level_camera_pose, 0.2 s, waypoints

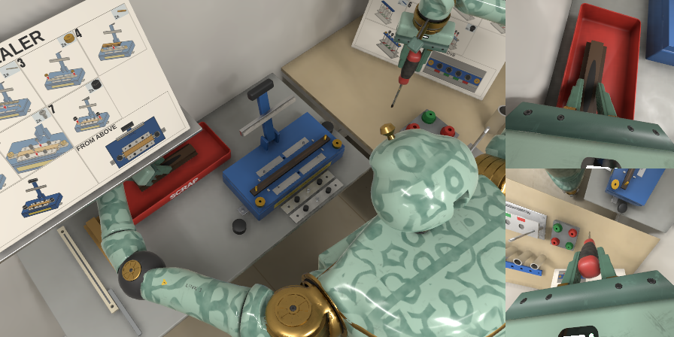R 366 810 731, 0 100 0, -95 0 30, 29. L -229 1063 604, 48 79 40, 64 0 -77, 24. Base. Camera 1096, 1 87 49, 100 -1 0
R592703433500600500405500530029 L443766401548579540564500423024 B500500500

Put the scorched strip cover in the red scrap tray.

R592703433500600500404500529000 L443768401547579539564500423000
